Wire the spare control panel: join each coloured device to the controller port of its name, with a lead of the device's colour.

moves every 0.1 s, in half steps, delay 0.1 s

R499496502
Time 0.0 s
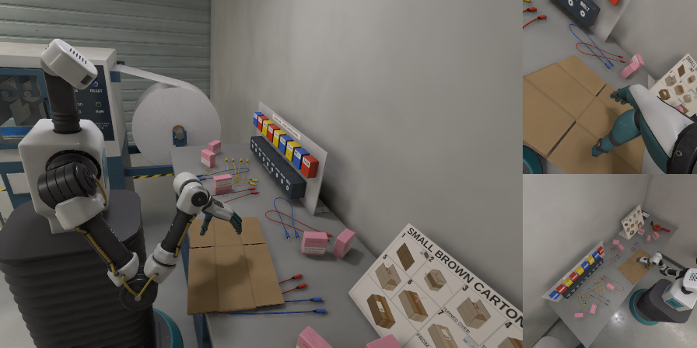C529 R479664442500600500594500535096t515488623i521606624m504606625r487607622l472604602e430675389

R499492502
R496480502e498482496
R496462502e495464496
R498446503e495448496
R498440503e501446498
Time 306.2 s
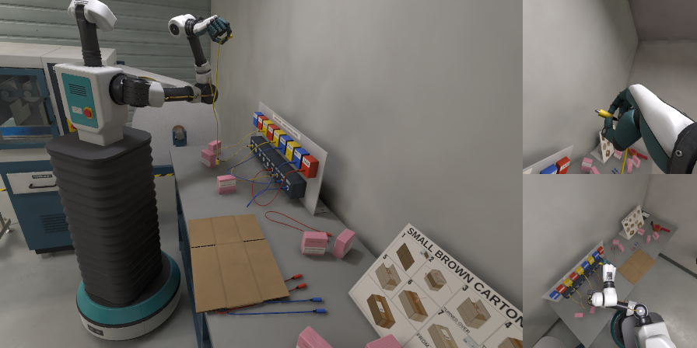C529 R470522559582555484542423451000t518535607i519555609m506543565r490540558l479538554e439586598

hold
hold
B498497493
B492491477
B486485460
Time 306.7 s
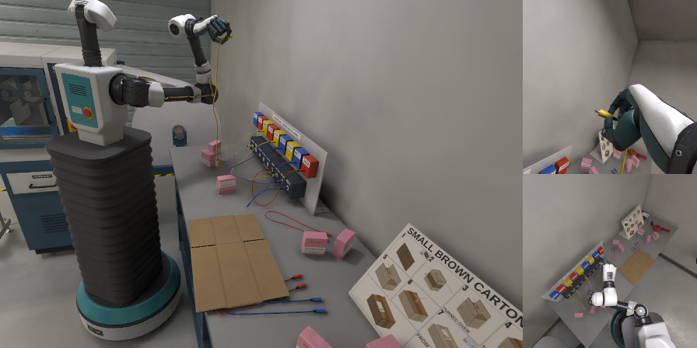C529 R470522557582555483541423451000t518535607i519555609m506543565r490540558l479538554e439586597

B482481449
B482481448
B486485460
B492492478
hold
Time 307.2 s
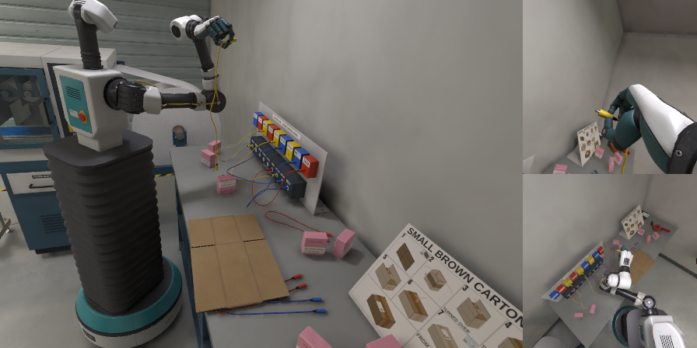C529 R476522521578555470533424444000t518535607i519555609m506543565r490540558l479538554e451585569

hold
hold
hold
hold
hold
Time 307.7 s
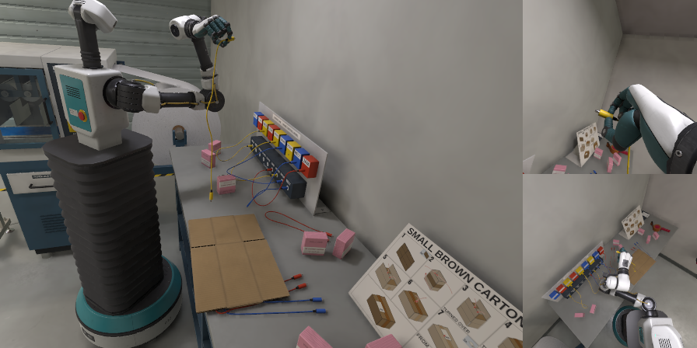C529 R474522525578555470533423445000t518535607i519555609m506543565r490540558l479538554e451586568

hold
hold
hold
hold
hold
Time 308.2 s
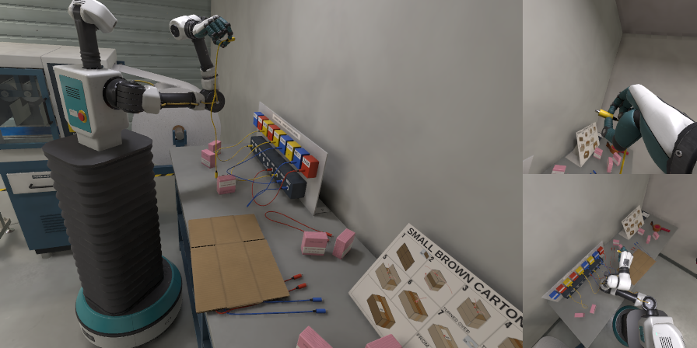C529 R474522524578555470533423445000t518535607i519555609m506543565r490540558l479538554e451585568

R494526495500504500500
R489556494498508499500
R485578496497510498500
R483582502496510499500
R482568506497508500500
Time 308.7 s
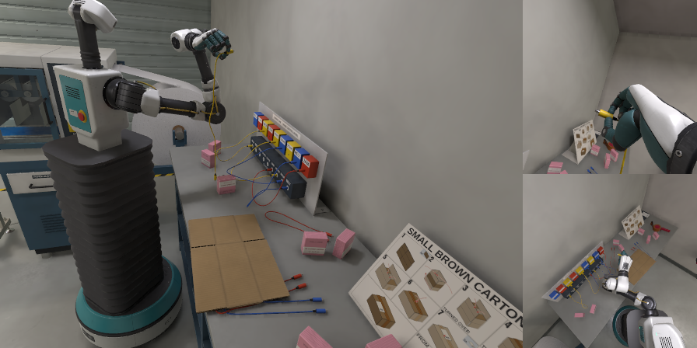C529 R473534523577553465529422444000t518535607i519555609m506543565r490540558l479538554e453597561

R483550509499508502500
R487536510
R489528511500504500500
R491524511500504500500
R491522511
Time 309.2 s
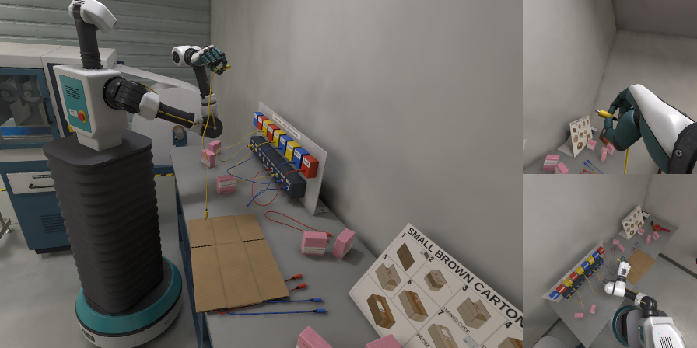C529 R470546525575553460526421444000t518535607i519555609m506543565r490540558l479538554e451612554

R493522512500502500500
R493520512500504500500
R492520514
R490522515502504501500
R490526520
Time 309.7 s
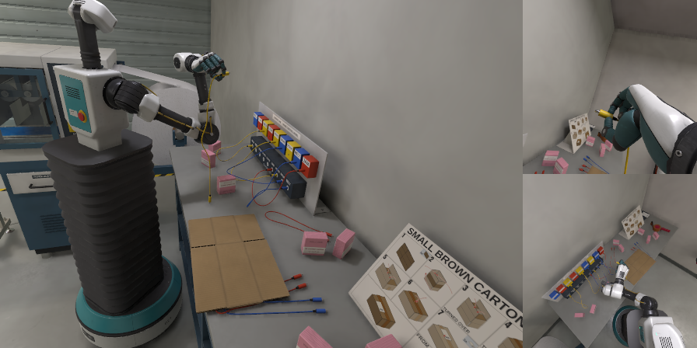C529 R469553528574553458524421443000t518535607i519555609m506543565r490540558l479538554e447620553

R489530524500504503500
R485536532500504503500
R484546540502506501500
R481562556502508501500
R481572569503510502500
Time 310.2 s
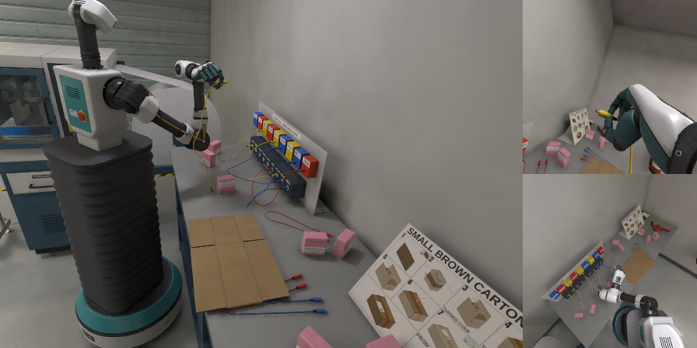C529 R467563536571554456523422441000t518535607i519555609m506543565r490540558l479538554e436630556

R483578580502508504500
R487580584503506502500
R493582586503504502500
R502582585505502504500
R513582584505500504500
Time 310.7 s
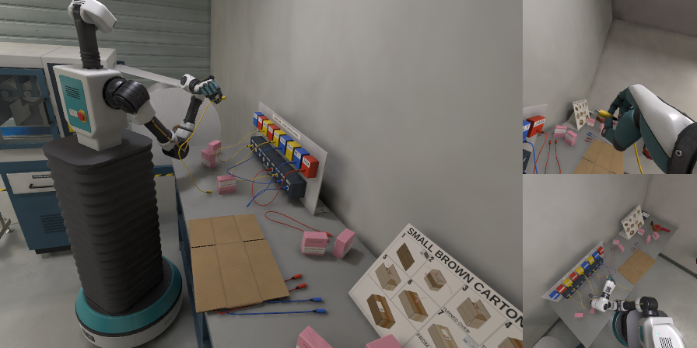C529 R464584557567557453521424439000t518535607i519555609m506543565r490540558l479538554e411644560

R523582581506498502500
R532582579506494502500
R537582572509492502500
R541582568510490503500
R543582565513488505500
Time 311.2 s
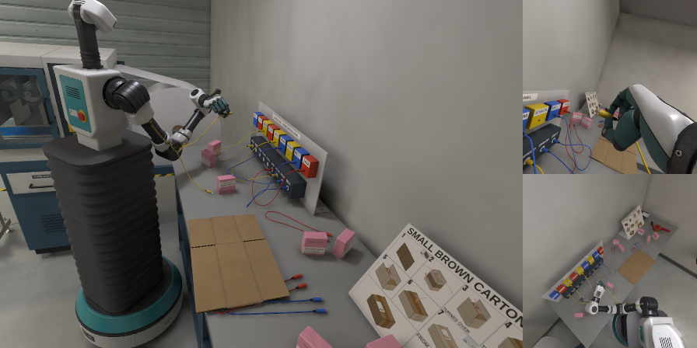C529 R472606577568560458524428435000t518535607i519555609m506543565r490540558l479538554e403647561

R543584562518488506500
R543586562521488509500
R549580561524488511500
R559574561529486512500
R565564563533488513500
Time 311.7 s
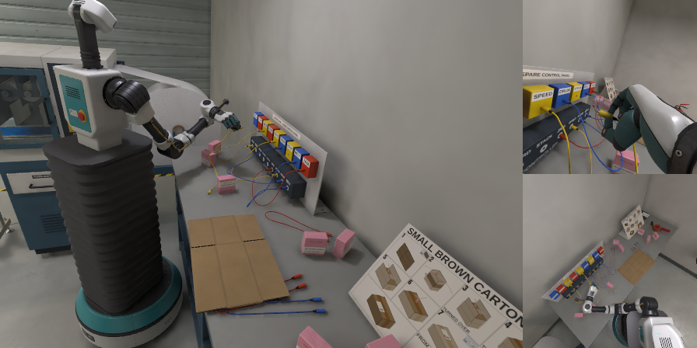C529 R484629594566571475536441427000t518535607i519555609m506543565r490540558l479538554e404645563

R565562566535488514500
R560570557535492517500
R554582538536494518500
R554588502532498517500
R558588472530502516500
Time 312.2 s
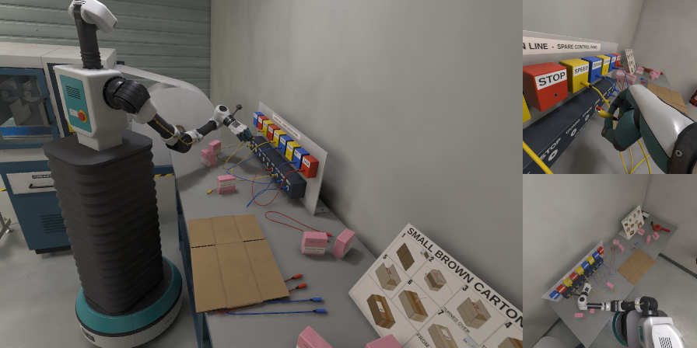C529 R500650608556583503547471417000t518535607i519555609m506543565r490540558l479538554e413638567

R556592458529508518500
R548592464531514519500
R534582476528522519500
R520564485525526520500
R507540488519524518500
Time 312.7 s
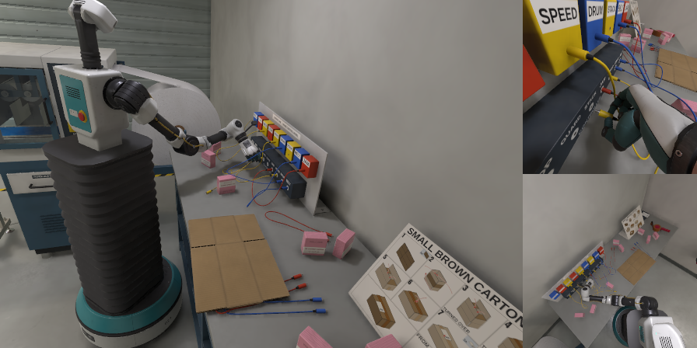C529 R512673601544588518538500408000t518535607i519555609m506543565r490540558l479538554e423638560

R501522486513520513500
R497508490507512508500
hold
hold
hold
